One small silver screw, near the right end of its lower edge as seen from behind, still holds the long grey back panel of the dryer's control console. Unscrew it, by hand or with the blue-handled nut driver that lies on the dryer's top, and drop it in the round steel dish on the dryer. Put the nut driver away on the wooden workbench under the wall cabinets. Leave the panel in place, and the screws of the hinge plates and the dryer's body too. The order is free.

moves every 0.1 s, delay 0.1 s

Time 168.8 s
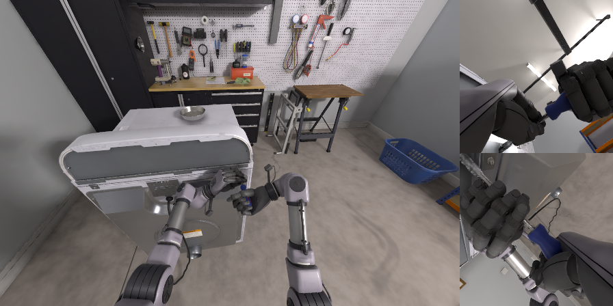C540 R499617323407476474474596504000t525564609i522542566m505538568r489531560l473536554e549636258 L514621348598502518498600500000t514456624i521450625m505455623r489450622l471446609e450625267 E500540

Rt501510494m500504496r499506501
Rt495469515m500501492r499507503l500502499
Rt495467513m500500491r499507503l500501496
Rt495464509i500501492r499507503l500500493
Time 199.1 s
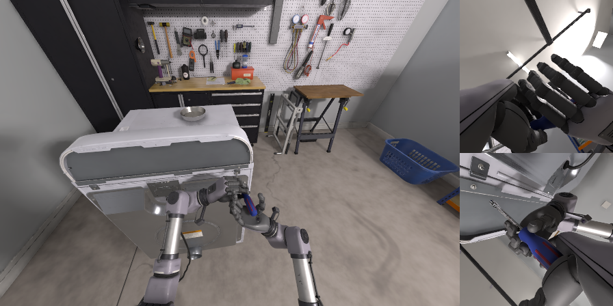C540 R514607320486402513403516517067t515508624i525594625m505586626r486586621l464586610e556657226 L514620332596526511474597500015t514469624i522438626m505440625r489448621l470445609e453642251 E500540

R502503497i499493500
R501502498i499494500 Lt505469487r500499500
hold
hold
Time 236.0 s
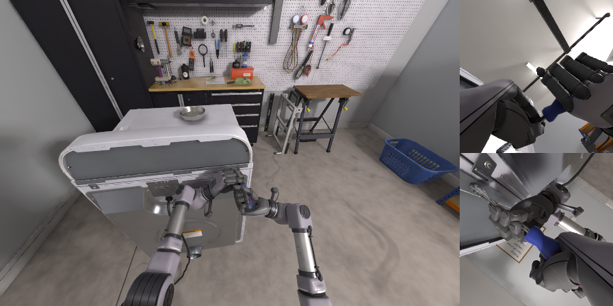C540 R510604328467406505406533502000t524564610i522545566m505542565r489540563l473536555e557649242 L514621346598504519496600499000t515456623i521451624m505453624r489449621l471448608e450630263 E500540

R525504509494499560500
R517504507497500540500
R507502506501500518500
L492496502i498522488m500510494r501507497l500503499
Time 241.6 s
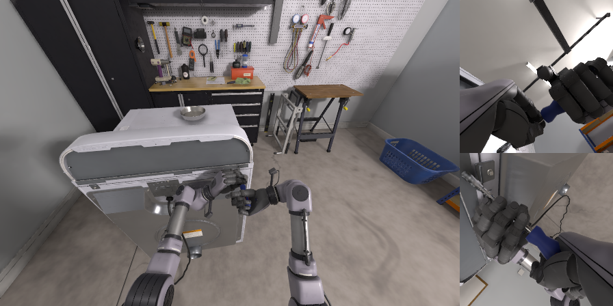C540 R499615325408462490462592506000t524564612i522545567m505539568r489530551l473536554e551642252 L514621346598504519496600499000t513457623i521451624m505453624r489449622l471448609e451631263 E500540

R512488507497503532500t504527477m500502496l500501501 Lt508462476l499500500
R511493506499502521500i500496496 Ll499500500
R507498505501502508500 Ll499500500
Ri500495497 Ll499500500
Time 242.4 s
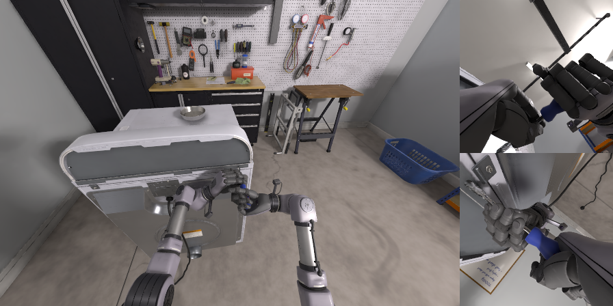C540 R503608327430428498428570502000t524564613i522546568m505542568r489530550l473537555e557646246 L514621346598504519496600499000t513456623i521451624m505453624r489450622l471447609e451631263 E500540

R518492507496502540500 Ll499500500
R519494507496502540500i500495496l500499499 Ll499500500
R513496506498502527500i500497496 Lr501507497l499500500
R505498504501501512500l500498499 Ll499500500
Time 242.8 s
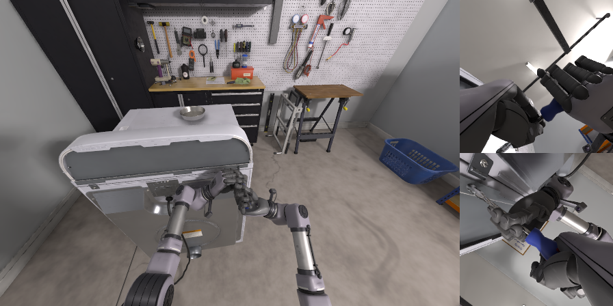C540 R511604328472404506404528499000t524564613i522545569m505542568r489531554l473537554e557649243 L514621346598504519496600499000t514456623i521451624m505453624r489450622l471446609e450631263 E500540

Rr500502497 Ll499500500
Ll499500500
R501498503502500505500r500502496l500501501
R507497504500500519500
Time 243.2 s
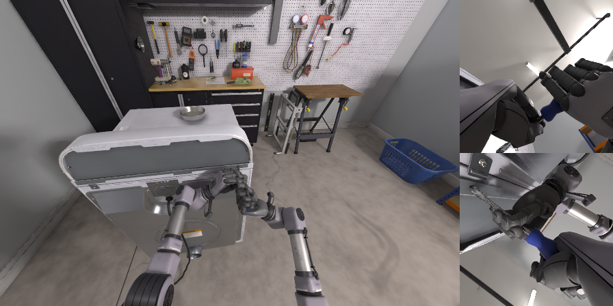C540 R512604328480402508402520500000t524564613i522545569m505542569r489531554l473535554e557649242 L514621346598504519496600499000t514456623i521451624m505453624r489450622l470446609e451631263 E500540

R513497505498500534500
R517500506497500543500 Li498522488
R517501506497500543500
R512501505499501529500
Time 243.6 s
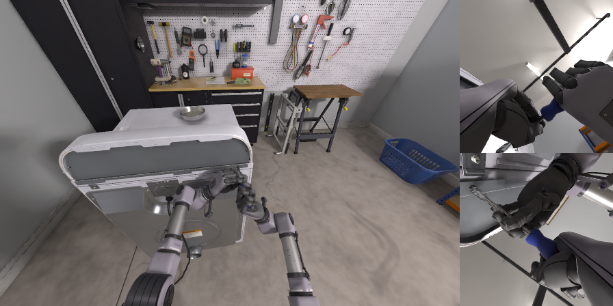C540 R518605329517402513401483500000t524564613i522545569m505542569r489531553l473536555e551649242 L514621346598504519496600499000t514455622i521450625m505453624r489450622l470445609e451630263 E500540

R506499504501501514500
Ll500501500
Ll500501500
R501496503504502503500
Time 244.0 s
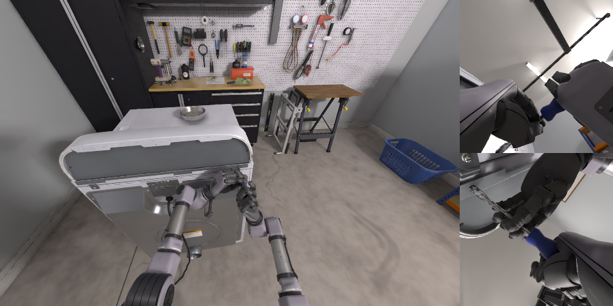C540 R522606330538409516408461501000t524564613i522545569m505542569r489531553l473536555e547648242 L514621346598504519496600499000t514455622i521450625m505453624r489450622l470445609e451630263 E500540

R501496500511505502500 Ll500502500
R500495497518507499500 L492497503500500499500
R496492496520506488500 Li498522488
R491490496519505476500l500501499 Ll500503499
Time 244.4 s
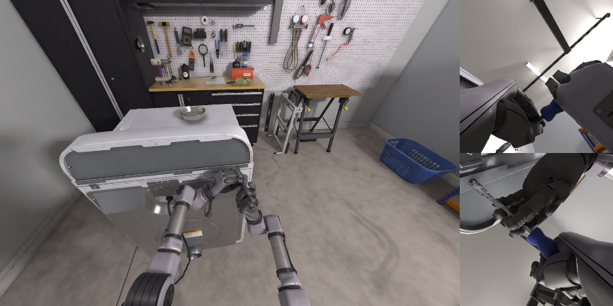C540 R522606328537407506407463500000t524564613i522545569m505542569r489532554l473536555e547646246 L514621346598504518496600499000t514455622i521450625m505453624r489450622l470445609e451630263 E500540

R485492496519503463500l500502498 Ll500503499
R480494496520502453500
R479499497518501448500l500502498 Lr501508496l500502500
R478503497516500447500 Ll500501500
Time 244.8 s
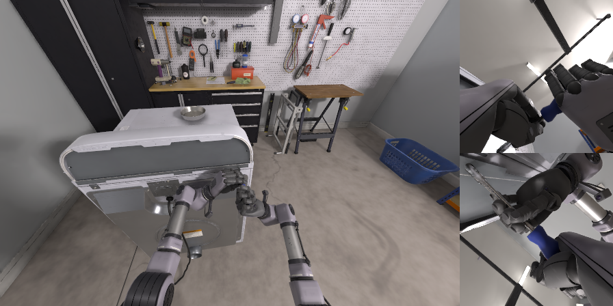C540 R513605325489401488401511497000t524564613i522545568m505540569r489531555l473537554e556644250 L514621346598503518497600499000t514456623i521450625m505453624r489450623l471446609e451630263 E500540

R479509499516500446500l500501500 Ll500502499
R482514500515500446500l500498502 Ll500503499
R486518501514500444500l501497503 Ll500502499
R489518502514500447500l501497504 Ll500501500
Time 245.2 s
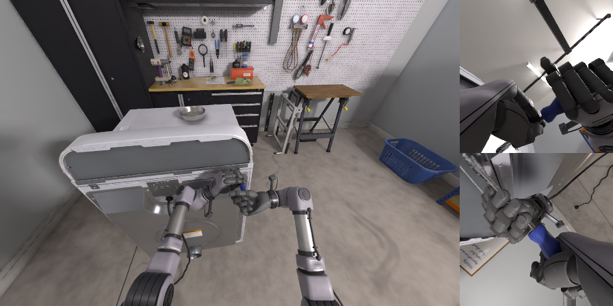C540 R502611323428436475434575500000t524564613i522545568m505536566r489530553l473537553e557641253 L514621346598503519497600499000t513456623i521451625m505453624r489450622l470446609e450630263 E500540

R494511503511500465500 Ll499501500
Rl500500502 Ll499500500
Ri500496496m500508498l499502499 Lt508461475l499500500
R499499503506498496500l499503497 Ll499500500
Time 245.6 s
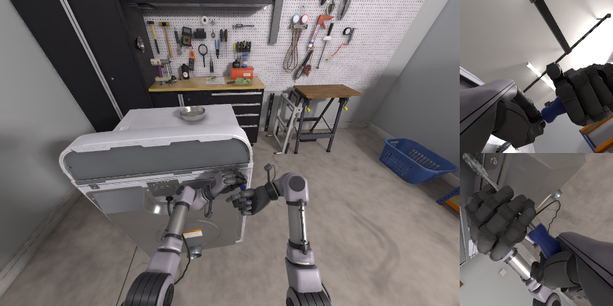C540 R499618323407478472475597506000t524564613i522545568m505535566r489530553l474534557e549636258 L514621346598503519497600499000t513457623i521451624m505453624r489450622l471447609e451630263 E500540

Ll499500500
Ll499500500
Rt500511494i500497496m500505499r499507504l500501498 Ll499500500
Rt492465514 Ll499499500
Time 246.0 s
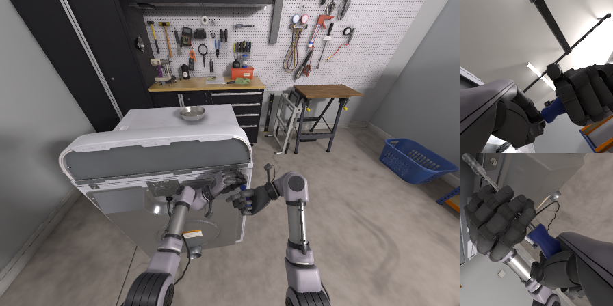C540 R499618323406479473476597506000t524564613i522545568m505535566r489530553l473536555e549636258 L514621346598503519497600499000t513457623i521451624m505453624r489450622l471447608e450630263 E500540

Rt490456513m500506500r499507504l500501498 Ll499499500
Rt491460508i500498495m500507501r499507504 Ll499499500
Rt494467500i500498495m500507502r499507504 Lr501507497l499499500
Rt496473497m500507502r499507504l500501500 Ll499499500
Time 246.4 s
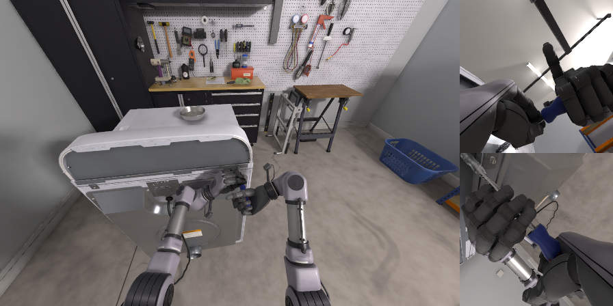C540 R499618322406479472477597505004t514520627i522542568m505536567r489530556l473537553e548636258 L514621346598503519497600499000t513456623i521451624m505453624r489450622l470445608e451630263 E500540

Rt497479496i500498495r499507504l500500501 Ll499499500
Ri500498495m500502495r499507504l500500502 Ll499499500
Rm500501493r499507504l500499503 Ll499499500
Ri500498495r499507503l500500503
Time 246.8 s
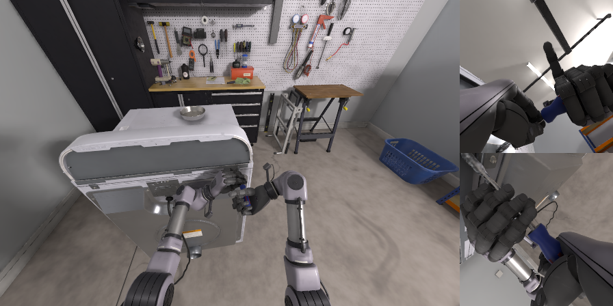C540 R499618322406480471478597506030t510495623i521540567m505541571r489531562l473536554e548636258 L514621346598503518497600499000t513456623i521451624m505453624r489450622l470444608e451630263 E500540

R500497504
hold
hold
R501494509503509505500
R502491514499518514500
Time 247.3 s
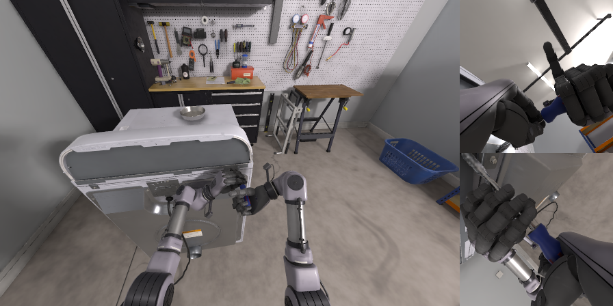C540 R499618323406479473477597506030t510494623i521538566m505540570r489532565l473535556e548636258 L514621346598503518497600499000t513456623i521451624m505453624r489450622l470443608e451630263 E500540

R507485514495517531500
R512480511492511548500
R518480509492505556500i500500496r500502497l499502496
R522484508493502559500i500499496r500501496l499502494
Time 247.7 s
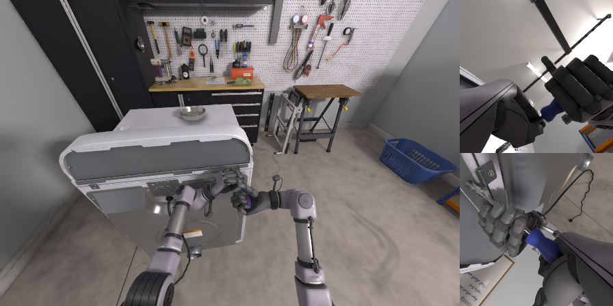C540 R502609327426433498433574503030t510495623i521537565m505541568r489536567l473535557e555645248 L514621346598503518497600499000t513456623i521451624m505453624r489451622l470443608e451630263 E500540

R525489508494501559500i500499496r500501496l500502494 Li498522488
R526493508494500560500i500499496r500501496l499502494 Lt508463476
R526498508494500560500r500501495l500502498
R525501507496501556500i500499497l500501501
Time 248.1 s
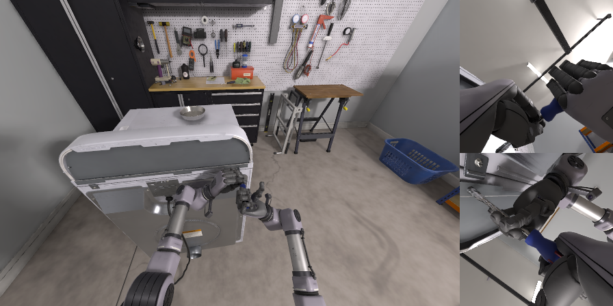C540 R515604329499401511400501499029t510494623i521536563m505542569r489537565l473537550e555649242 L514621346598503518497600499000t514456622i521450625m505453624r489451622l470443608e451630263 E500540

R518502506498503537500
Rl500498506
Rr500501495l500499507 Lr501508496
Rl500500508 Li498522488
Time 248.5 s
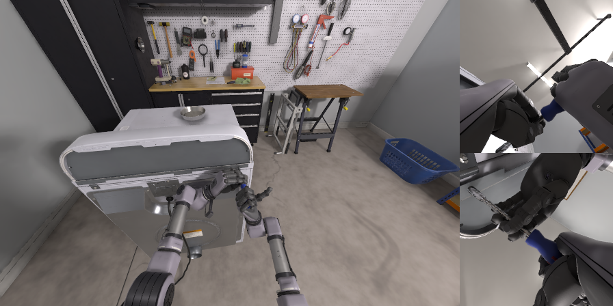C540 R522606330541410516409459501029t510494623i521535562m505541568r489537566l473536555e546648243 L514621346598503518497600499000t514455622i521450625m505453624r489451622l470443608e451630263 E500540

Rt501507501i501507503m500499494r500500492
Rt502514502m500499491r500500490l500501500
Rt504530503i501507503m500500490l500501493
Rt506537500i501507503m500501490l500500492
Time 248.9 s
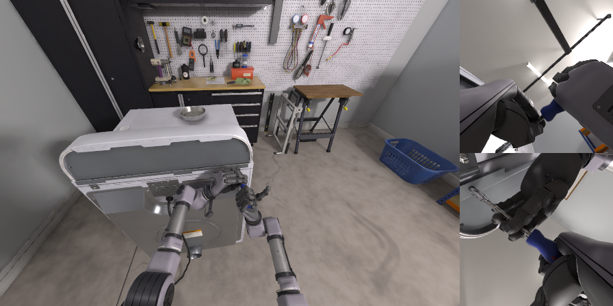C540 R522606330541410516409459501019t512504625i521538565m505540567r489536564l473536560e546648243 L514621346598503518497600499000t514455622i521450625m505453624r489451622l470443608e451630263 E500540

Rt507541494i501507502m500501490
Rt508542485i500505498l500501498
R502497503503502501500t507537481i500501494
Rt506527483i500500492
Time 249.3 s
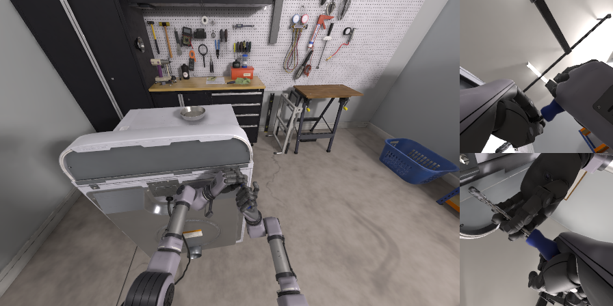C540 R522606330540410517409459501000t520556617i522544569m505539566r489536563l473535554e546648243 L514621346598503518497600499000t514456622i521450625m505453624r489451622l470443608e451630263 E500540

Rt504519484
Rt504518484m500502492
Rt504518483l500501500
Rt504518483
hold
R502497504501501499500
R498498507494498493500
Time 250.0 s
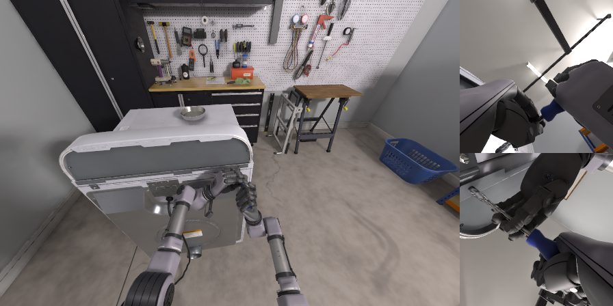C540 R522606330540410516409459501000t522565609i522544568m505539566r489536563l473536555e546648243 L514621346598503518497600499000t514455622i521450625m505453624r489451622l470443608e451630263 E500540

R494499511486495485500
R488500510486495475500
R483502508490496466500t504518483m500502499
R481504506496498461500m500504499 Li498523487r500506497
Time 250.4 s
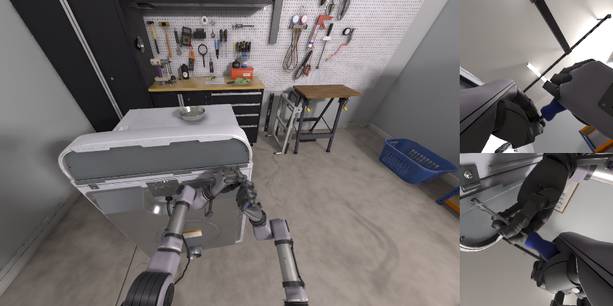C540 R519605333520407530402479501000t522564609i522543569m505538565r489535560l473536555e550652236 L514621346598503518497600499000t514455622i521450625m505453624r489452622l470443608e450630263 E500540

R483507505499499463500m500505499
R488506505500498475500l500501498
Rm500504497 Li498522488
R496504506m500504496
